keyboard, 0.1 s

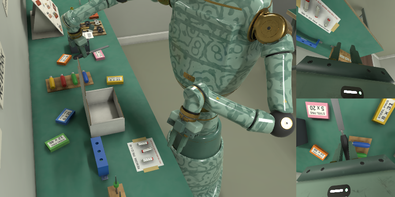R -310 871 1349, 16 98 13, 64 0 -77, 18. L 119 837 711, -29 91 -29, 74 2 -67, 30. Base. Camera 984, 2 65 76, 100 -3 0

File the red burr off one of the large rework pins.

R> x18 B 3 12 -3.4
